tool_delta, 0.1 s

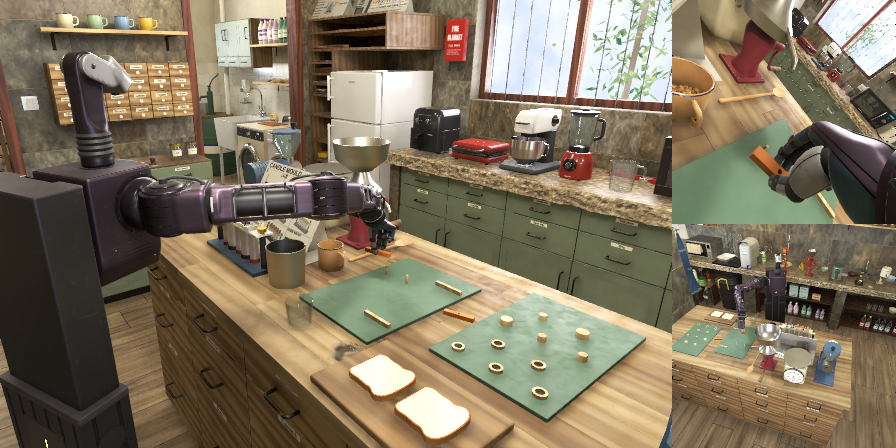R 118 514 1245, 0 100 0, 56 0 83, 10, tips 13 27 104, 19 50 105, 5 49 105, -8 35 47, -18 35 43. Base. Camera 1537, 0 33 94, 100 1 0

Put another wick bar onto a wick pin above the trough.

R499500501500500500490t501509498i499495499m500495498r500500500l500500500 B513530499
